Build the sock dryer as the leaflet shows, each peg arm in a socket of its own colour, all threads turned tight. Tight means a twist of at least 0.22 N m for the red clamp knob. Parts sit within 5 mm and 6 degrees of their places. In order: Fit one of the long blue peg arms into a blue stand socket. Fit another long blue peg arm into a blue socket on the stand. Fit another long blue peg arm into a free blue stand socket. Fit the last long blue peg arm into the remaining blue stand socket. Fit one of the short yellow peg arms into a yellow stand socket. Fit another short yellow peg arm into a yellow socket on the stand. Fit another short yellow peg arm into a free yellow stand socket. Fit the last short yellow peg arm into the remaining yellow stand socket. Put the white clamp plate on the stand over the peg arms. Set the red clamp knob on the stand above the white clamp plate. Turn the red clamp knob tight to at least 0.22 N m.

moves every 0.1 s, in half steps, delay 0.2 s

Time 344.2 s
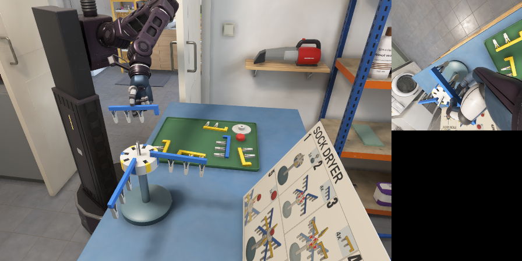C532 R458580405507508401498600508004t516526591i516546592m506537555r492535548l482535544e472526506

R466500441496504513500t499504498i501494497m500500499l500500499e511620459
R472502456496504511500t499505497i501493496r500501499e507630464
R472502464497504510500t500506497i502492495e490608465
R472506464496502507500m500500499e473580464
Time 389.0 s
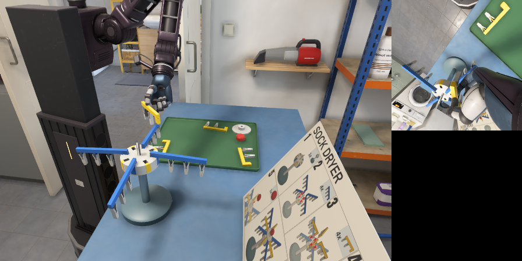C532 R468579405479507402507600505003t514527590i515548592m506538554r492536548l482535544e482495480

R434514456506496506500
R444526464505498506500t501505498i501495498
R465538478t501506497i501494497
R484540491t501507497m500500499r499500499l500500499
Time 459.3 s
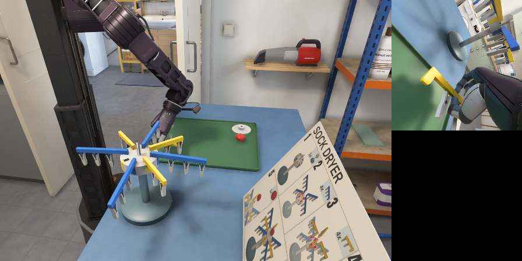C532 R470627435468594512462499407002t515528590i517548592m505538552r491536547l482535543e454533435

R503544505496514499500
R499536502
R497524501500500500500
R497514501t501507497i500492496
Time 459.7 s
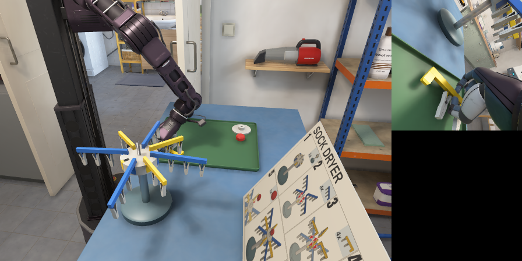C532 R471636438472595517439496421002t515528590i517548592m505538552r491536547l482535543e461539443

R499506502t501504498i500495497
Ri500495498m500500501
Rt501502499i501497499
Rt500501500i501500500m500500499
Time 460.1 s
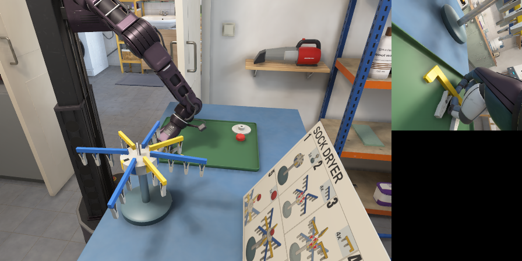C532 R471639437472595517439496421003t515528590i516548592m505538552r491536547l482535543e461542445

Rt500498500i500502500m500500499
Rt500496500i500504500
Rt500493501i499508501m500499502r500500501l500500501
Rt499493502i498509501m500499506r500498503l500499503
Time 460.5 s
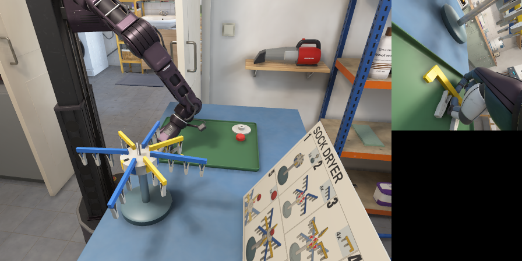C532 R471639437472595517439496421004t515527590i516549591m505538552r491536547l482535543e461542445

Rt499493501i498509501m500499507r500498506l501499505
Ri498507500m500500507r500499503l500499503
Rt500496501r501498503
Rt500500501i499499500m500500503r500499504l501499503
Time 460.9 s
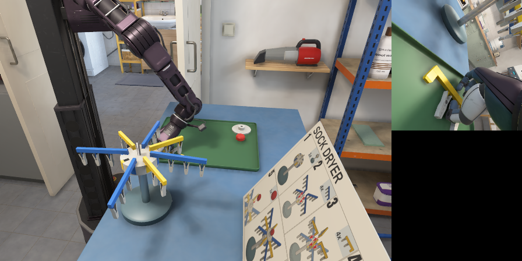C532 R471639437472595517439496421014t514521590i514558591m506536558r491534551l482534546e461542445

Rt501504500i501494499m500500501r500500502l501500502
Rt501508498i502490497m500500497r500501499l501500500
Rt501508498i501491497m500500497l501500498
Rt501507498i501494498r500500498l501500498
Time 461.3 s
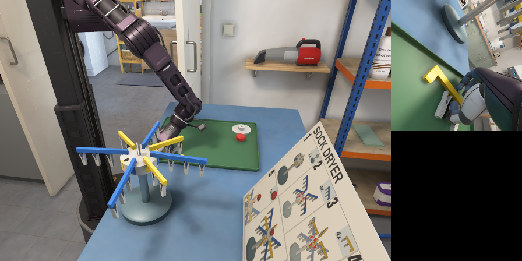C532 R471639438472595517439496421013t514521590i514557591m505537562r491534554l482533549e461542445

R499492502t500496502i499505503m500500503r500499502l500500501
R499482502m500499503
R499462502501496498500t500493502i499507503r500500503l500499502
R499444502499488496500t500497501i500502501m500500501l500500501
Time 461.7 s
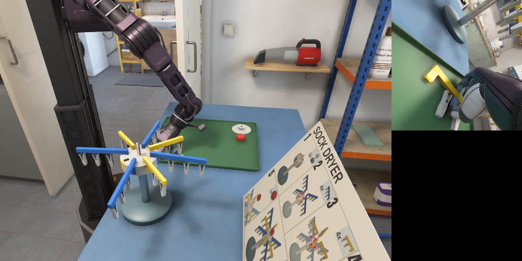C532 R471639437472595517439496421006t514526589i515553590m506536560r492534553l482533548e461542445

R499432502499470491500t500499500l500500502
R499432502498452485500l500500501
R497444501500432481500
R499456502498418480500e458456460
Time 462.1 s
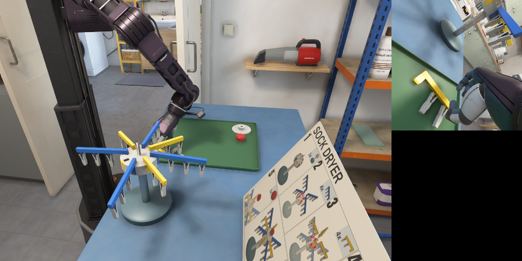C532 R472628437475596513450498413013t514522591i515557592m506536562r492534555l482533550e459533439

R499462504497410482500
R501466504497410484500e441482462
R501466504493406487500e425492460
R499466502491406489500e418492462
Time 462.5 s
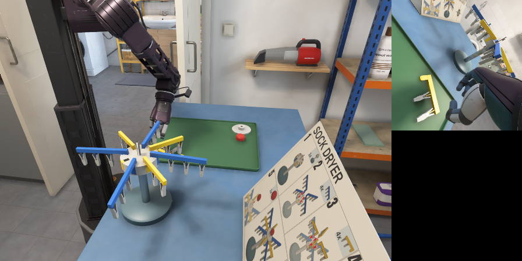C532 R472619437484599500505500400013t514522590i515557592m506536562r492534555l482533550e451524430

R500466500488408492500e418490468
R502468501485410493500e420484473
R502468501481412494500
R499468502478412495500
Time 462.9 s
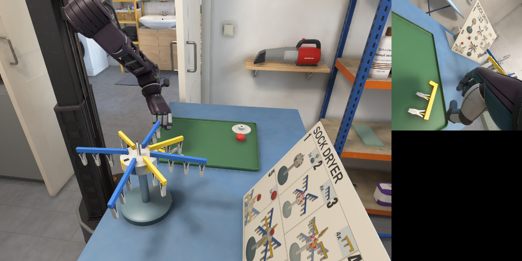C532 R473612437495599486564493423013t514522590i515557592m506536562r492534555l482533550e436522423

R499470502474410496500
R498470499470410497500
R498470499467412498500
R498470499465414497500
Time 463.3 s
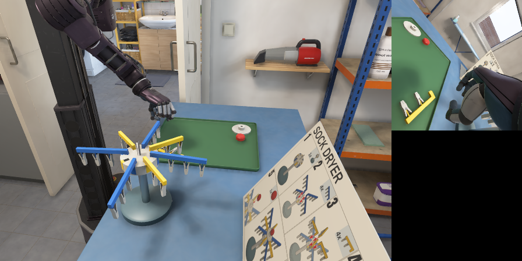C532 R473606437511595472595482476013t514522590i515557592m506536562r492534555l482533550e422517419

R499472497461414498500
R499474497457416497500
R499476497457422497500
R499478497459432496500
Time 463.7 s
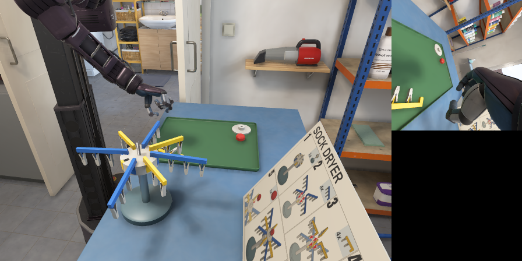C532 R474599436533586462590482539013t514522590i515557592m506536562r492534555l482533550e411511418

R499482497468450496500
R500488500478466497500
R502494501490482499500
hold
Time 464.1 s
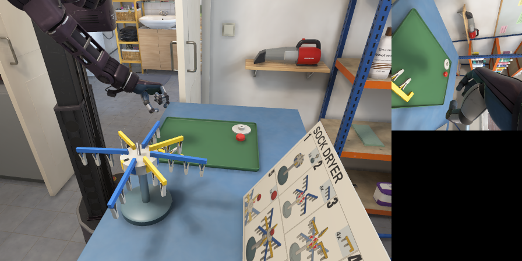C532 R474595436553575460565494575013t514522590i515557592m506536562r492534555l482533550e405506418

hold
hold
R501502504
R501510504e496514501
R501524503e496530501
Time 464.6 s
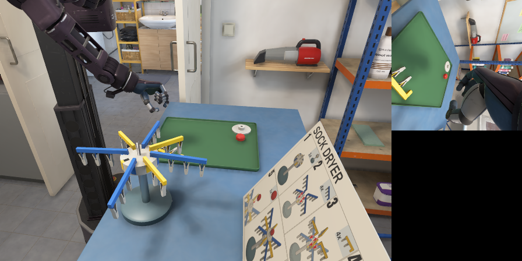C532 R474594435555574461561496579013t514522590i515557592m506536562r492534555l482533550e404506418

R501540503e498542499
R501550503e509548499
R501554503e511548499
R501550503e504548499
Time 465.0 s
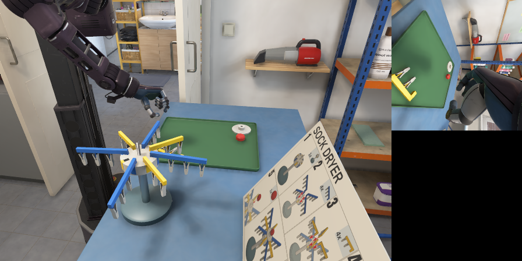C532 R474600435555574461561496579013t514522590i515557592m506536562r492534555l482533550e404510418

R501542503e499544502
R501542503e497546501
R501546503e498548499
R501544503e500544500
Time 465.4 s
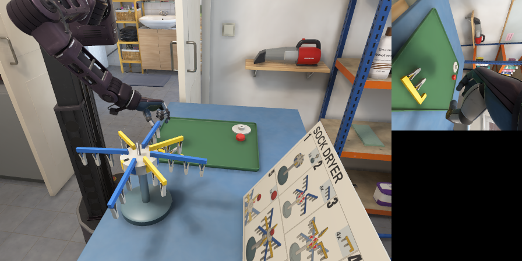C532 R474610435555574461561496579013t514522590i515557592m506536562r492534555l482533550e405520418

R501542503e500544500
R501542504e500544500
R501540503e500542500
R501536503e500538500
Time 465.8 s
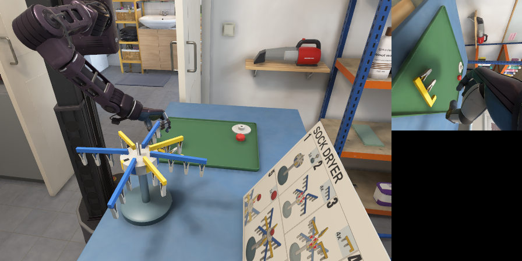C532 R474620435555574461561496579013t514522590i515557592m506536562r492534555l482533550e405529418

R499536502e499536502
R501528503e491534501
R501516503e491522501
Re496510501
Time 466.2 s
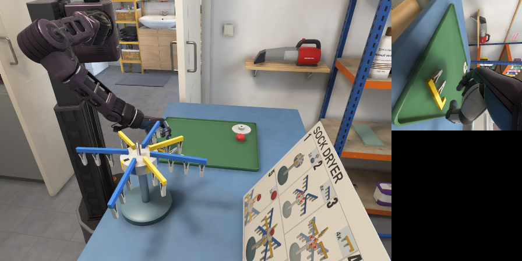C532 R474627435555574461561496579013t514522590i515557592m506536562r492534555l482533550e405537418

hold
hold
hold
hold
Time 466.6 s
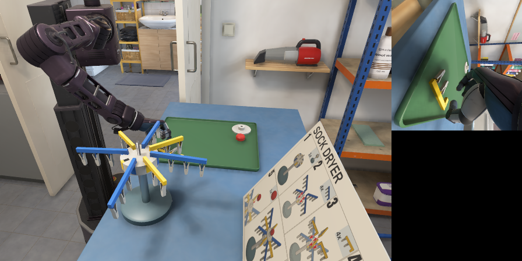C532 R474628435555574461561496579013t514522590i515557592m506536562r492534555l482533550e404540418

R501506503
R501512504
R501524504498498499500
R501532503498496499500
R501538503498494499500
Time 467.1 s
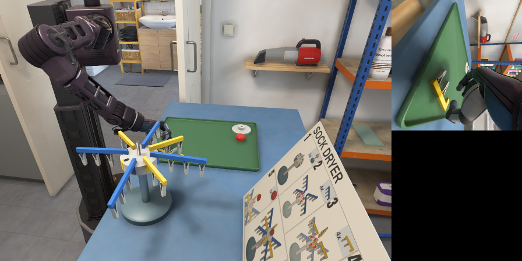C532 R474629436555574461561496579013t514522590i515557592m506536562r492534555l482533550e405540418

R501538503
R501530503500496500500
R501520503
R499510502
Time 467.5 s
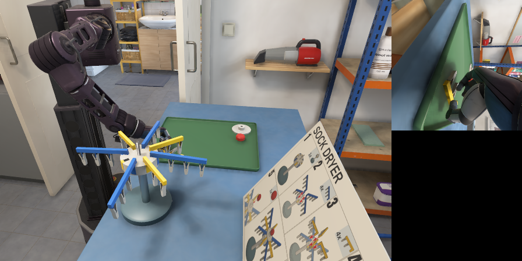C532 R474636436557573462559496581013t514522590i515557592m506536562r492534555l482533550e411544418

R499504502
Rt501500501
hold
Ri500500499
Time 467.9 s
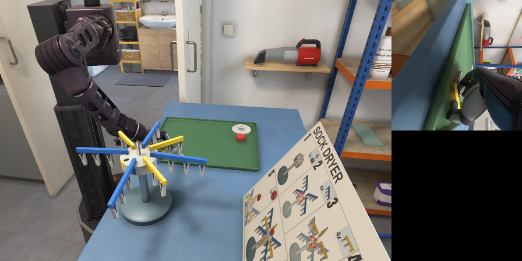C532 R474639436557573463558496581012t513522590i514557592m506536562r492534555l482533550e413546418

Rt501504501i500495500
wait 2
Rt502503500i501495500
Ri501495500
Rt501497500i501495500
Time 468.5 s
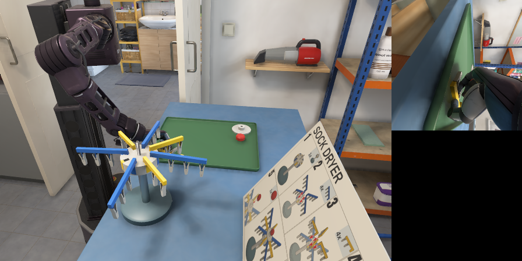C532 R474639436557573463558496581007t513525591i515553592m506536562r492534555l482533550e413546418

Ri501495500
R500506500i501495500
Ri500495500
R498504499i500495500
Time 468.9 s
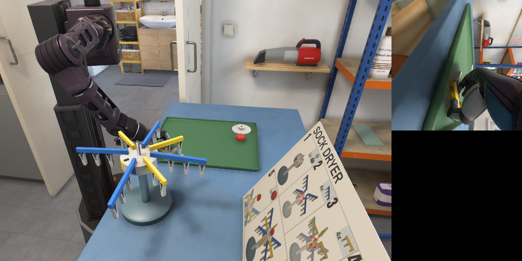C532 R475639436557573463558496581006t514524590i515549592m506536562r492534555l482533550e413546418

Ri501495500
Ri501495499
Rt501504499i501497498
Rt501507498i501495497m500500498r500500498l500500498
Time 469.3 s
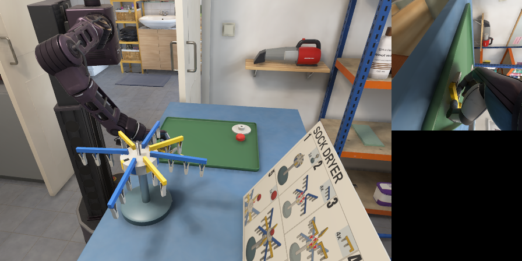C532 R475639436557573463558496581006t514523590i516546592m506536562r492534555l482533550e413546418

Rt501509497i501493496m500500497l501500498
Rr500500497
Rt501508497i501491496m500500497l501501498
Rm500500497r500500498
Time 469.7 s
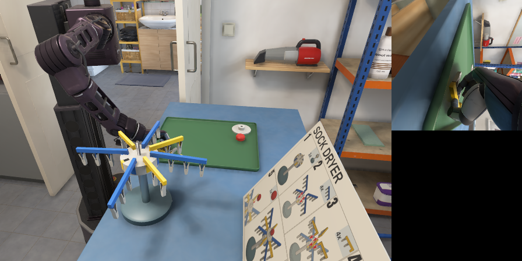C532 R474639436557573463558496581003t514525590i516546591m506536560r492534554l482533548e413546418

Rr500500498l500500498
Rm500500497r500500498l500500498
hold
R502502501m500500497r500500498l500500498
R502494501e502492501
